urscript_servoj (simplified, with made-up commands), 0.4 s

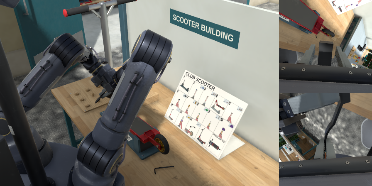R joints 2 25 21 113 25 39 -173, 397 14 1082, -1 71 -70, -17 -69 -70, 4. L joints -53 65 -75 97 -95 -89 -39, 486 2 1049, 0 -70 -71, 2 -71 70, 51. Torso joints 581. Base. Camera -408 -602 1723, 74 40 -54, 45 -89 -5
right: servoj([0.0425, 0.4342, 0.3751, 1.9784, 0.4359, 0.6780, -3.0145])
right: rq_move(246)
left: servoj([-0.9305, 1.1292, -1.3164, 1.6893, -1.6562, -1.5563, -0.6745])
left: rq_move(138)
set_torso([0.581])
set_base([0.000, 0.000, 0.0000])

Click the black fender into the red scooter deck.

right: servoj([0.0397, 0.4322, 0.3759, 1.9785, 0.4359, 0.6777, -3.0111])
left: servoj([-0.9395, 1.1543, -1.3073, 1.6905, -1.6277, -1.5462, -0.6745])
set_torso([0.580])
set_base([0.000, 0.000, 0.0003])
